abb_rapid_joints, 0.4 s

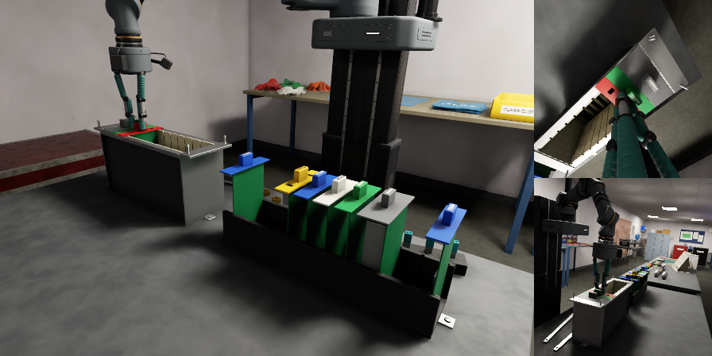R joints 50 -18 71 66 -13 49 -45, 552 -375 202, 0 -1 -100, 0 -100 1, 19. Torso joints 971. Base. Camera 1069 476 408, -74 -57 -36, -62 79 2
MoveAbsJ [50.5,-17.8,71.3,66.4,-13.4,49.1,-45.4], vmax, fine, tool0;
g_MoveTo 19.4;
Set_torso [971.1];
Set_base [0.0,0.0,0.0];

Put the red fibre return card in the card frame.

MoveAbsJ [50.5,-18.3,69.5,68.1,-14.1,49.4,-45.0], vmax, fine, tool0;
g_MoveTo 34.4;
